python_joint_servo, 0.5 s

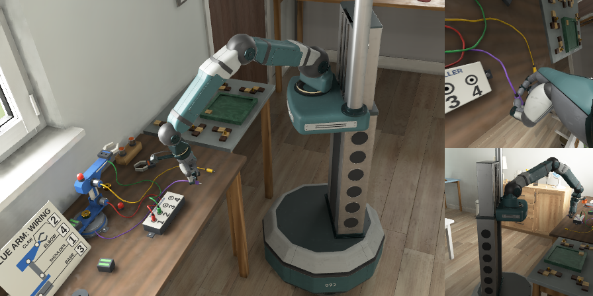R joints -34 57 73 70 121, 508 323 788, -26 44 -86, -11 -90 -43, 2, tips 17 35 106, 20 58 108, 7 45 63. Torso joints 579. Base. Camera 294 1569 1896, 7 -79 -61, -100 -1 -9
arm.servo_j([-0.586, 0.991, 1.271, 1.221, 2.114])
arm.gripper.move(0.002)
arm.move_thumb(0.017, 0.035, 0.106)
arm.move_index(0.020, 0.058, 0.108)
arm.move_middle(0.007, 0.045, 0.063)
torso.move(0.579)
base.move(0.000, 0.000, 0.000)

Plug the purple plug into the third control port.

arm.servo_j([-0.585, 0.810, 1.558, 0.781, 1.966])
arm.gripper.move(0.000)
arm.move_thumb(0.020, 0.049, 0.098)
arm.move_index(0.022, 0.044, 0.100)
